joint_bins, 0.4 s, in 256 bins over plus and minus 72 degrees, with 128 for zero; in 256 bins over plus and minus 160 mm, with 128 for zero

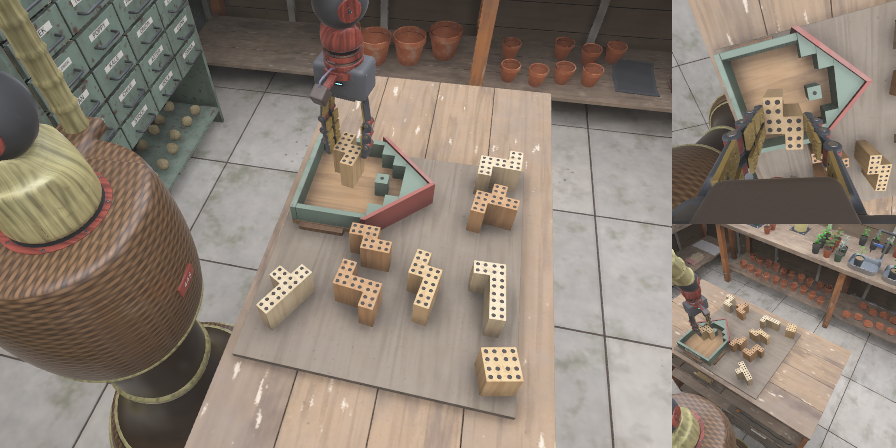R joints -29 12 30 102 0 35 -45, 477 251 1016, 1 0 -100, 96 -27 1, 52. Torso joints 320. Base. Camera 605 -425 1646, -15 60 -78, 98 16 -6

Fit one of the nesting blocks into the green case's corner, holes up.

113 128 129 129 128 126 127 83 128 128 128 128
